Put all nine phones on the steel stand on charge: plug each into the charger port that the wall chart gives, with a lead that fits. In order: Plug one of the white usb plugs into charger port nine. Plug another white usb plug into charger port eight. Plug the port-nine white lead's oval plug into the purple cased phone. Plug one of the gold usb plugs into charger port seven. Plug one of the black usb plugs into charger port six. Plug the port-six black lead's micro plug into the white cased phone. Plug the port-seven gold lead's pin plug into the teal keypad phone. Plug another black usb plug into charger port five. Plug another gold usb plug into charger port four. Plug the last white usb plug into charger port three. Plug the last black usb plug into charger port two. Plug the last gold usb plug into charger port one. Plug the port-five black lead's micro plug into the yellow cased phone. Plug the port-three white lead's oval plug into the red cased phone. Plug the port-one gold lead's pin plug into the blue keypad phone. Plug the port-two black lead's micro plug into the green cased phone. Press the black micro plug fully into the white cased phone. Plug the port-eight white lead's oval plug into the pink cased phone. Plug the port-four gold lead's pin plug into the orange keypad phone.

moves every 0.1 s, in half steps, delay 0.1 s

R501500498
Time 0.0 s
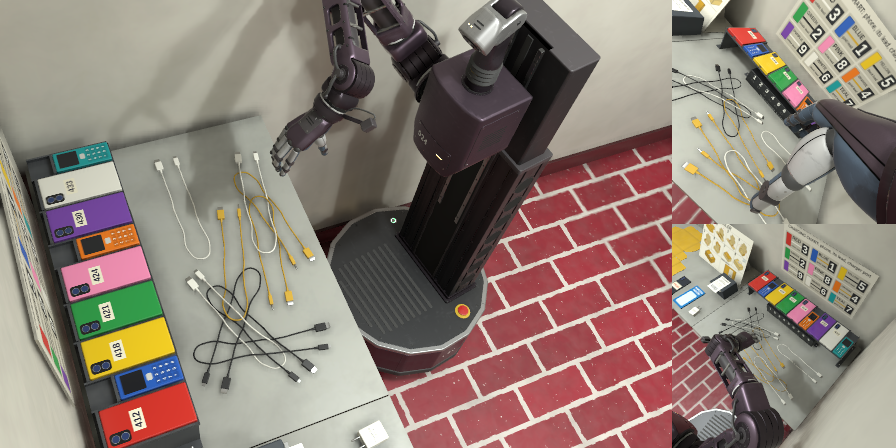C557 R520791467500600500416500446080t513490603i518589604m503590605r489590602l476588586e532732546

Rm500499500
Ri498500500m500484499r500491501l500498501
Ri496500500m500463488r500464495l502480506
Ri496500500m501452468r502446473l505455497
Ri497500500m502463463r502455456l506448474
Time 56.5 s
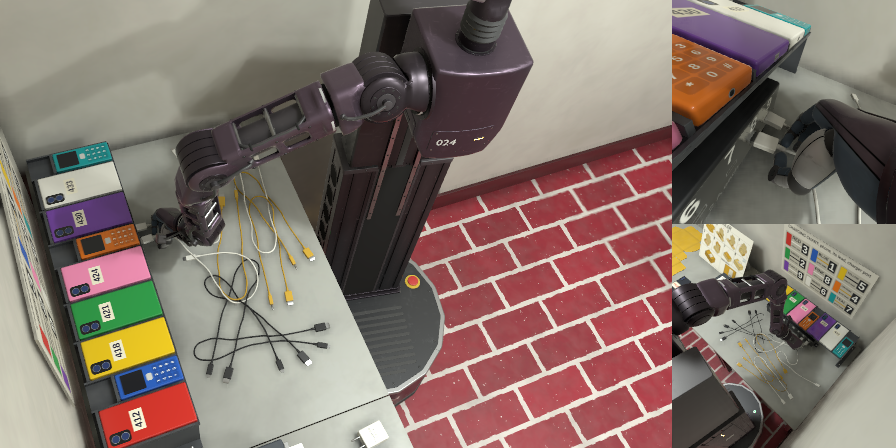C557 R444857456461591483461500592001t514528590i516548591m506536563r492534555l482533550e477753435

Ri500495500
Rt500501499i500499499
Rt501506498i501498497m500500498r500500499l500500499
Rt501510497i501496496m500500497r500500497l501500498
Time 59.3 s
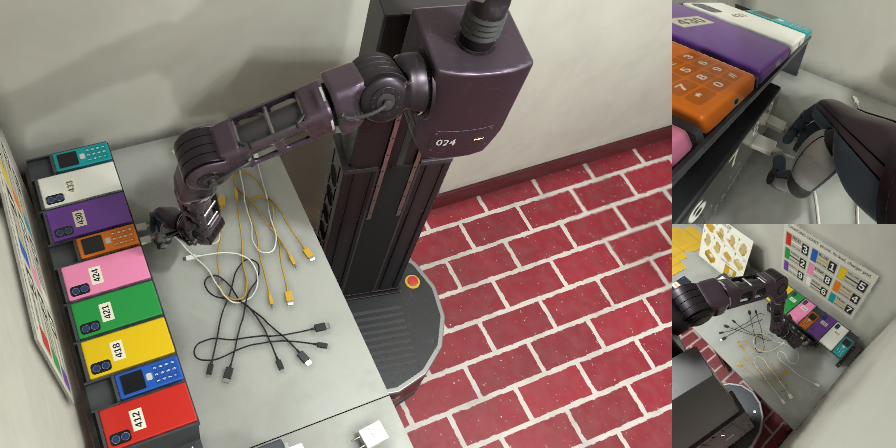C557 R444855456461590483460500592008t515525591i515554592m505537562r491534554l482533549e476751435

R537468516r500500501
R544460519
R539462516
R528470512
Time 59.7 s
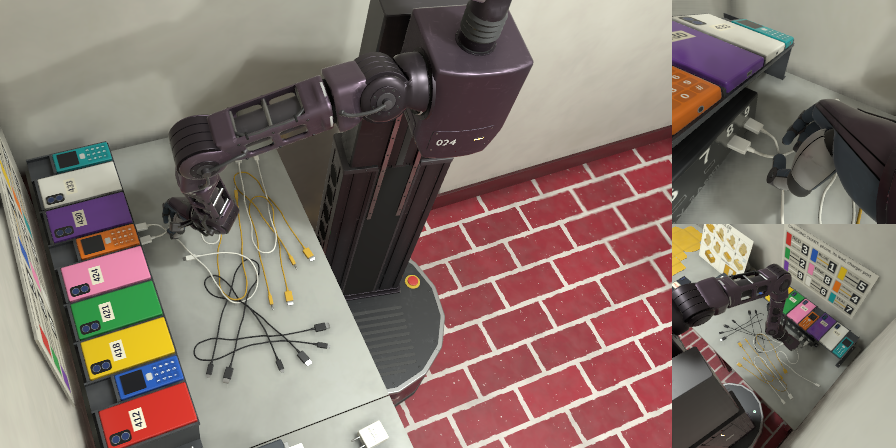C557 R452848459461590483460500592006t515526591i515553592m505537562r491534555l482533550e474746437

R515482506
hold
hold
hold
R503496499
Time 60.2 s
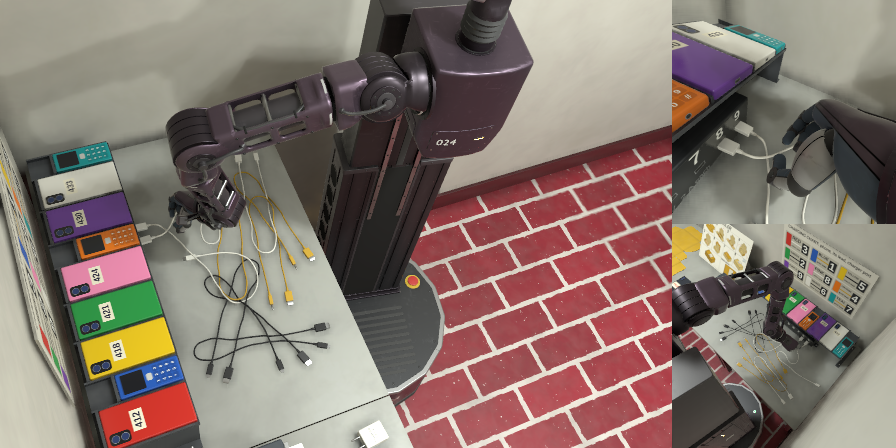C557 R454845460461590483460500592006t515526591i515553592m505537562r491534555l482533550e473743437

R503484499e502486496
R503466499e502468496
R503452499e501454498
R502442501e497444501
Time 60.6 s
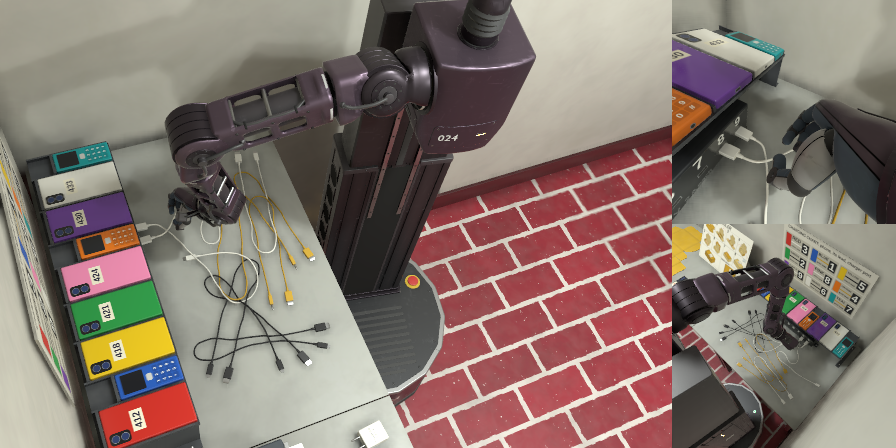C557 R454841460461590483460500592006t515526591i515553592m505537562r491534555l482533550e473739437

R502444501e497446503
R502454501e499456502
R503458499e500458500
R503458499e500460500
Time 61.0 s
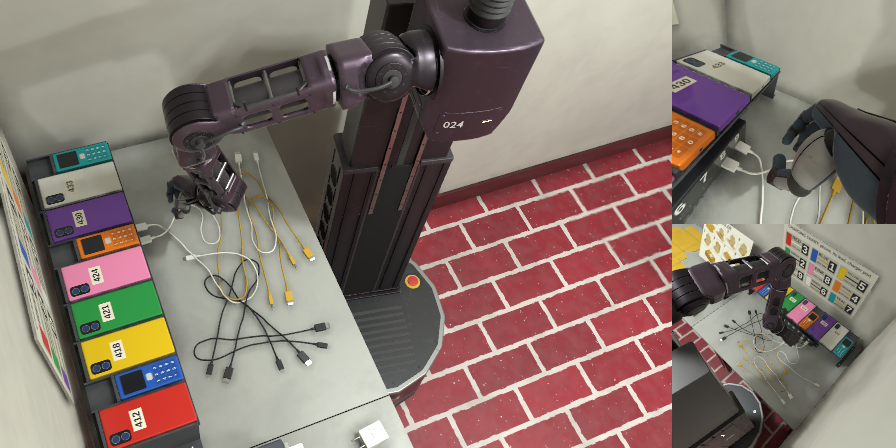C557 R454830460461590483460500592006t515526591i515553592m505537562r491534555l482533550e473729438

R503460499e500462500
R503468499e503470497
R503482499e504484495
hold
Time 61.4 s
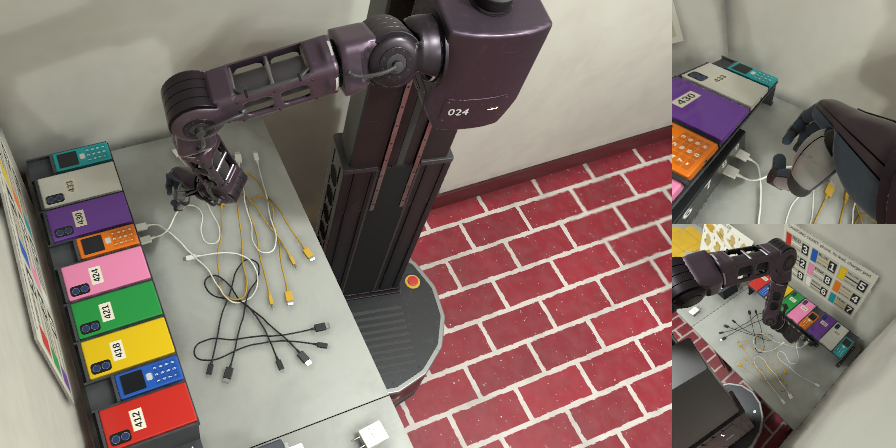C557 R454823460461590483460500592006t515526591i515553592m505537562r491534555l482533550e473721437

hold
hold
hold
R519516491500502500500
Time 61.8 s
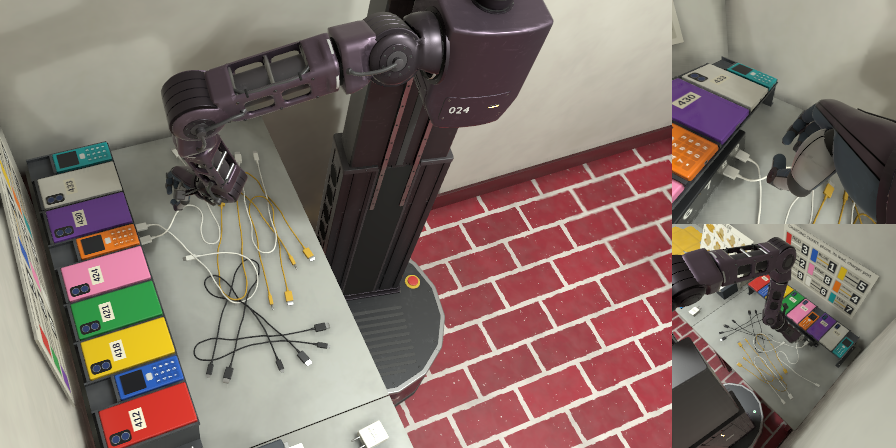C557 R454823460461590483460500592006t515526591i515553592m505537562r491534555l482533550e473720437

R538538482500504500500
R558558470502506501500
R568566468503508499500
R567564470501508498500
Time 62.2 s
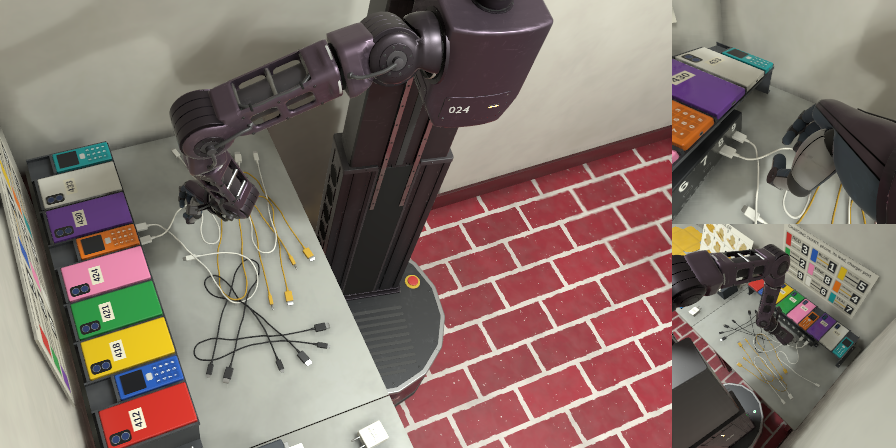C557 R462832456460591485463500593006t515526591i515553592m505537562r491534555l482533550e476728434

R557558474500506500500
R540546482
R529532488500502500500
R516516494
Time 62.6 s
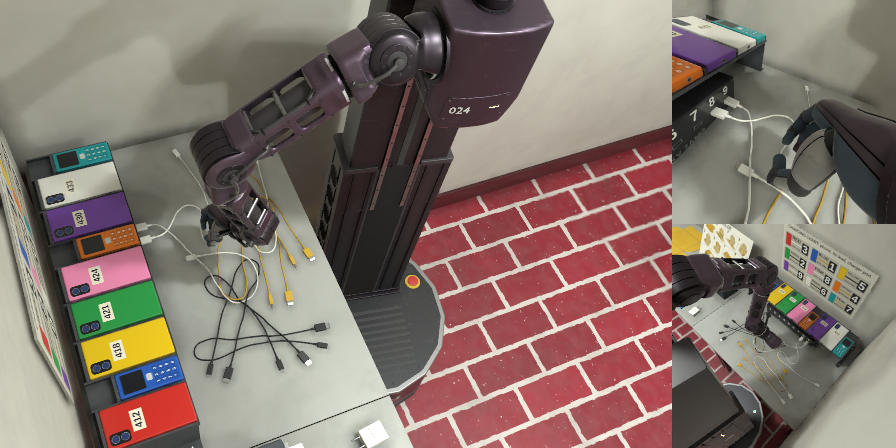C557 R472843451460591486466499594006t515526591i515553592m505537562r491534555l482533550e484740430

R508506497
hold
hold
hold
R483504493502502496500t500498500i500502500
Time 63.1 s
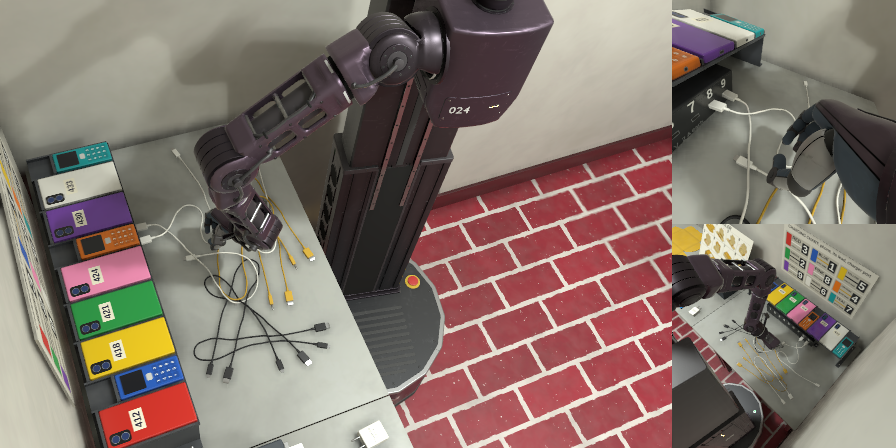C557 R474844451460591486467500594006t515526591i515553592m505537562r491534555l482533550e486743429

R462514486504502491500
R447530482504504484500
R445544481506506481500
R457548484505504483500
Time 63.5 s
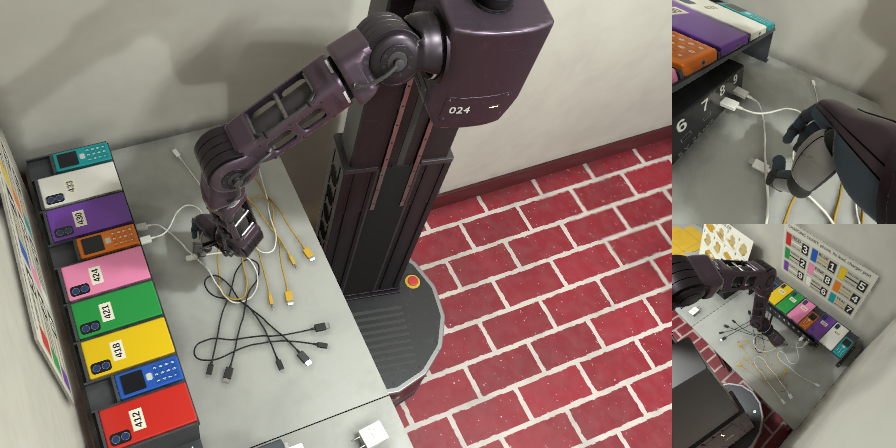C557 R466849448467594490469500595009t515524591i515555592m505537562r491534555l482533550e486743430

R472548488504502486500
R489540495501502492500
R498532499
R500520500
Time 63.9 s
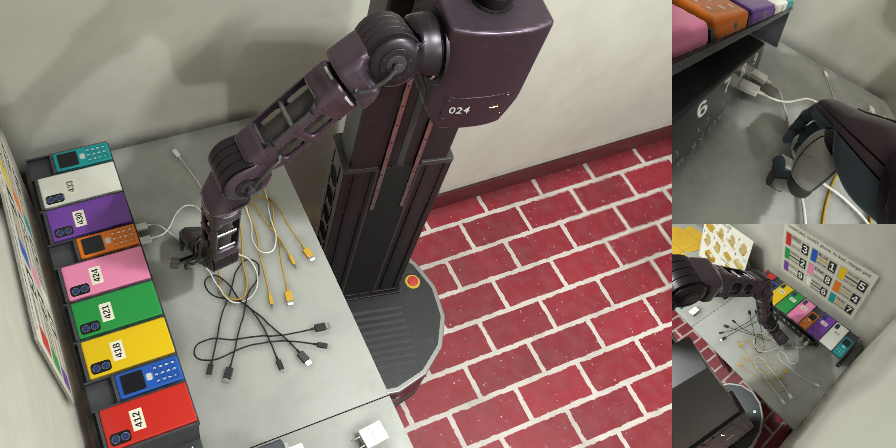C557 R461859446475597492471500596009t515524591i515555592m505537562r491534555l482533550e491751432

R502514501
R508506501
R514502504
R520500504
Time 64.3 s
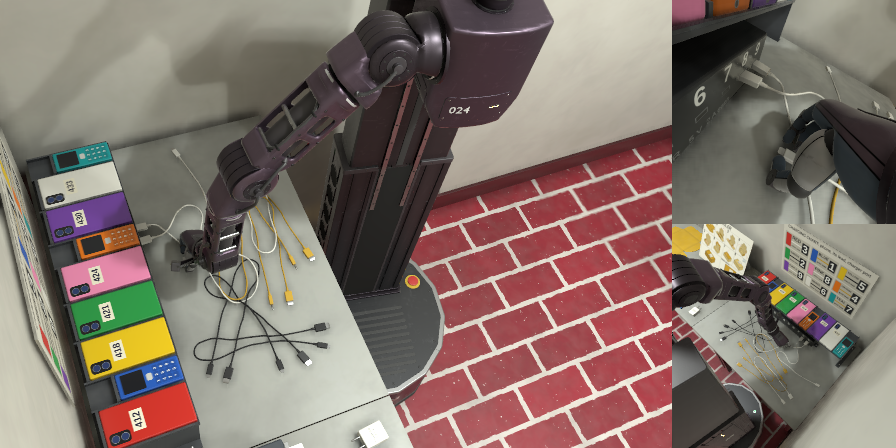C557 R461862447475597492471500596009t515524591i515555592m505537562r491534555l482533550e494756434

R524500506
R522500505
R516500504
R510500502
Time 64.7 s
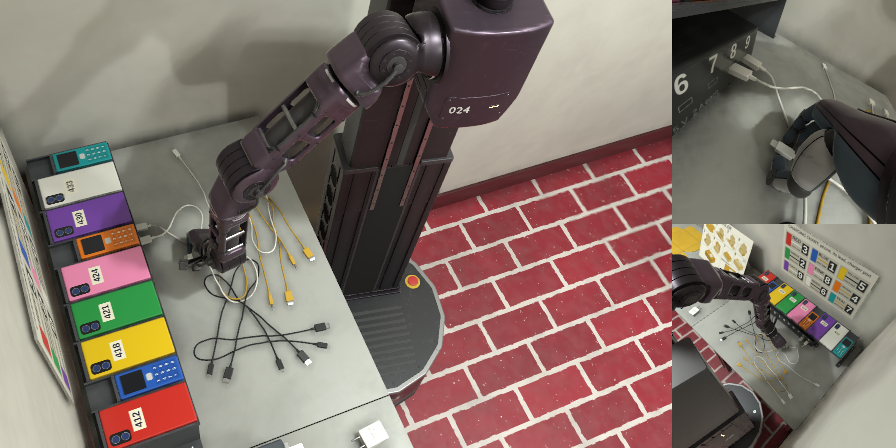C557 R465862448475596492471500596009t515524590i515555592m505537562r491534555l482533550e494755433

R506498501i499499500
hold
hold
hold
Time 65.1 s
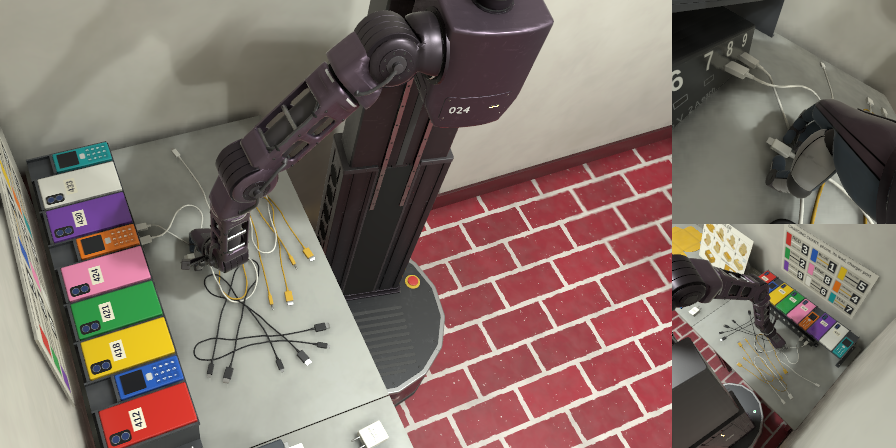C557 R465862448475597492471500596009t515524591i514555592m505537562r491534555l482533550e494755433

Rt500505500i501495500
hold
Ri501495500
Ri501495500
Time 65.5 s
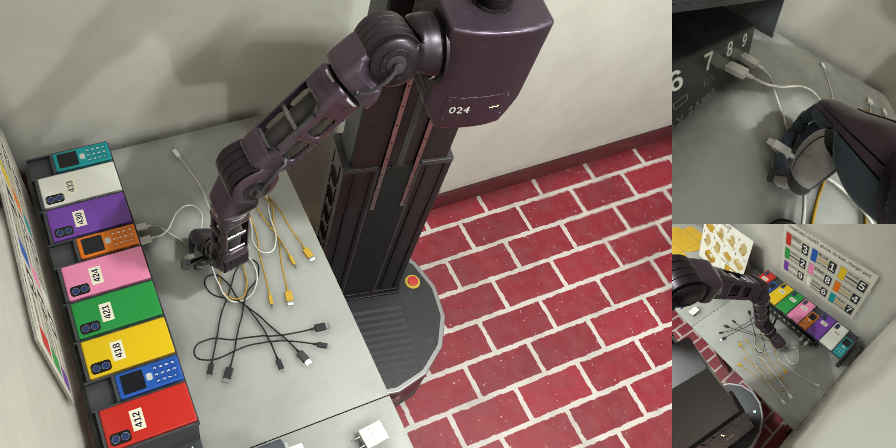C557 R465862448475597492471500596004t515528591i515552592m505537562r491534555l482533550e494755433

Ri500495500
Rt500498499i500498499
R503500499t501505497i501493496m500500499r500500499l500500499
Rt501511494i502488493m500500497r500500497l500500498
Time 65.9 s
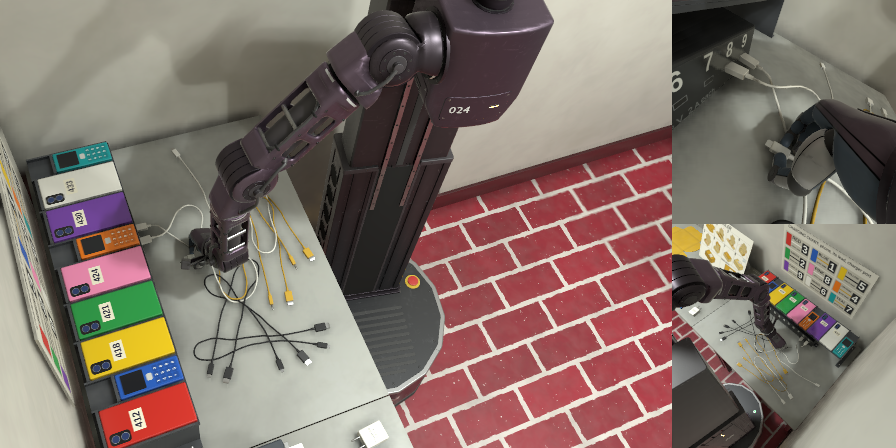C557 R465862448475597492471500596003t515527590i515549592m505537562r491534555l482533550e494755433

R503500499499500502500t501513494i502487493
R503498499498500510500m500500497l501500498
R502496501496500516500m500500497r500500498l501500498
R504496502494500519500t501513494i500487492r500500498
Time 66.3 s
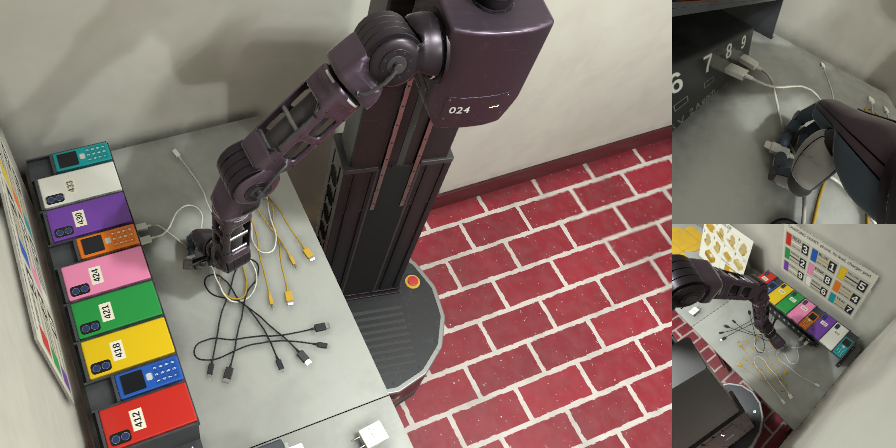C557 R465862448471595491471500596001t515528590i517548592m505537559r492534552l482533547e495755432

R504496502495500517500m500500497r500500498l500500498
R503492499497500512500
R502484501m500500498r500500498l500500498
R502472501t502513493m500500498r500501498e486476487
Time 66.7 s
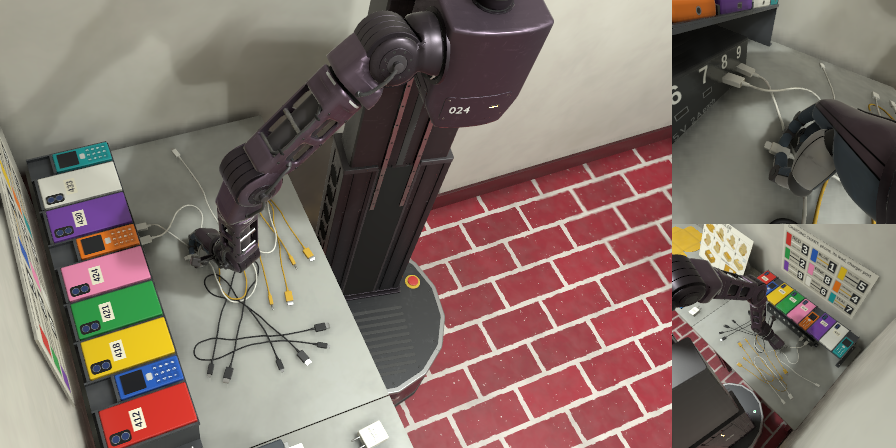C557 R465860448462592489471500596001t514528590i517548592m505537555r492534550l482533545e496756432

R502462501499500502500
R501450498
R503442499499500502500m500501499r500501499l500501499
R502440501499500502500
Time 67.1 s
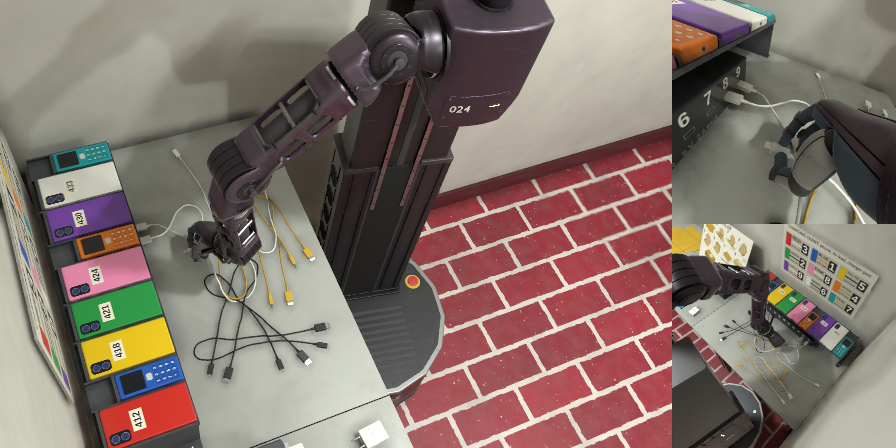C557 R465852448461591488471500596001t514528590i517548592m505537554r492535549l482533544e491749429

R502450501
R502472501
Rr500501499l500501499
hold
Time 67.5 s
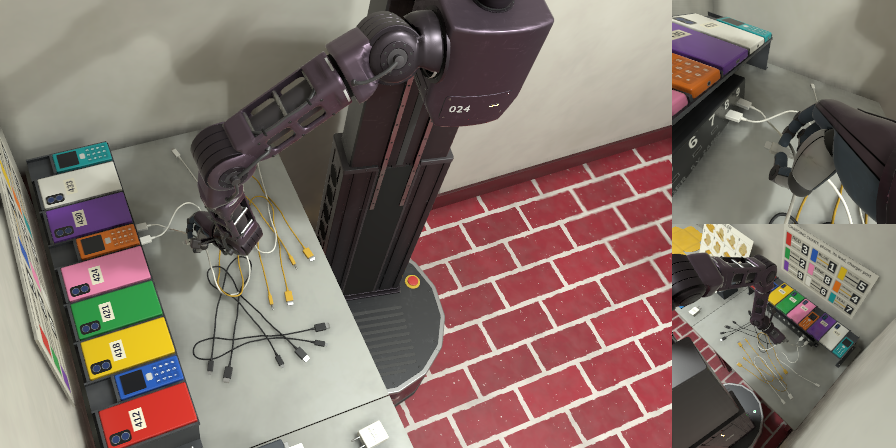C557 R465844448460591488471500596001t514528590i517548592m505538553r492535548l482534543e485740428

hold
hold
R501488498499492502500
R499476497499482502500
R499472497502474501500
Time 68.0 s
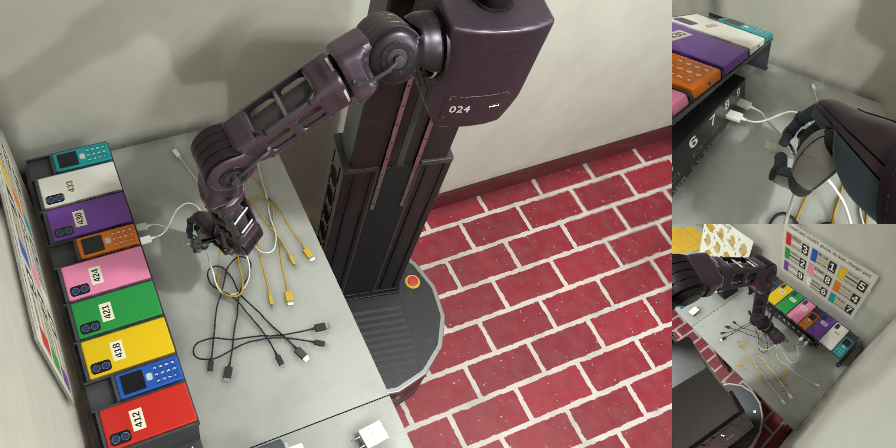C557 R465843448460591487469500595001t514528590i517548592m505538553r492536547l482535542e485739428

R497476497502468501500
R498482495500466500500
R498484495499466502500
R500486496499468502500
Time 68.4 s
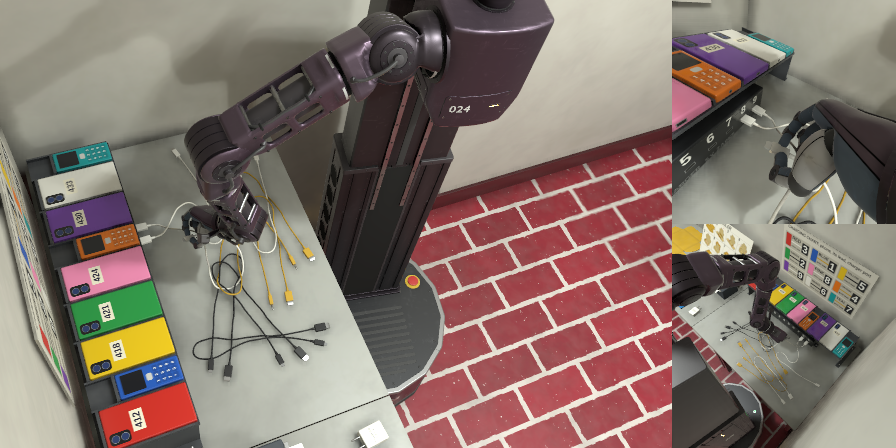C557 R464839447464591479450500587001t514528590i517548592m505538553r492536547l482535542e482736429

R500488496500474500500
R499490497500480500500
R501492498500486500500
R501494498
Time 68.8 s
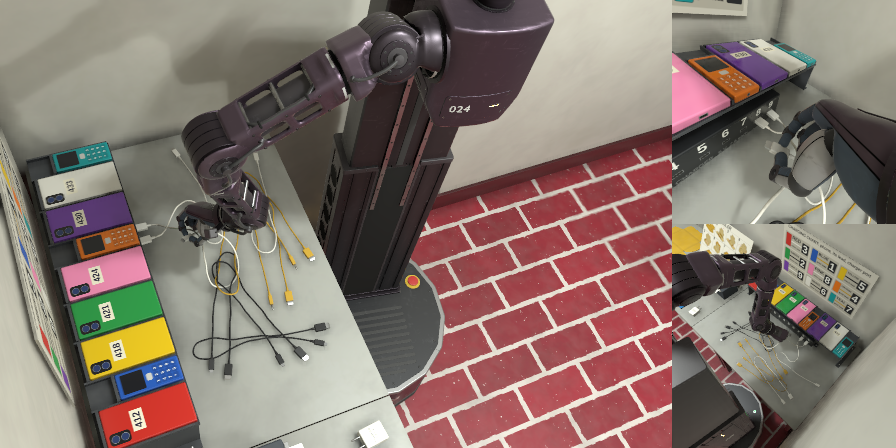C557 R464836446468591473434500575001t514529590i517547592m505538553r492536547l482535542e481735430

hold
hold
hold
B500500499
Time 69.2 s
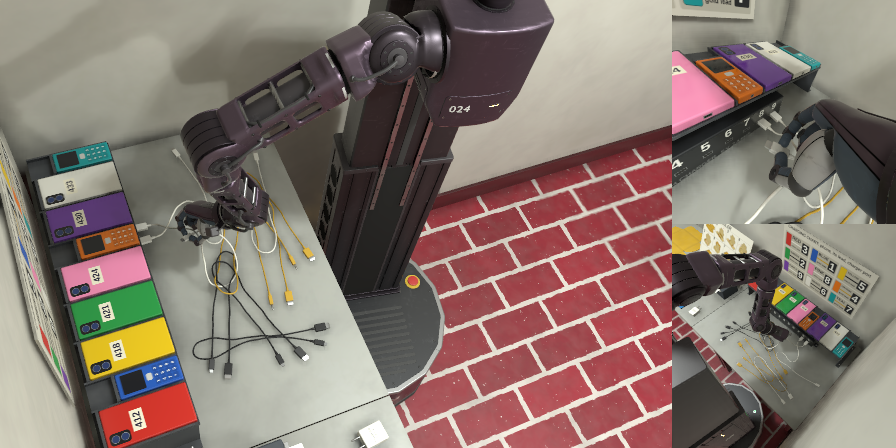C557 R464836445469591472432500573001t514529590i517547592m505538553r492536547l482535542e481734430

B503499491
B508497475
B512495458
B516494446
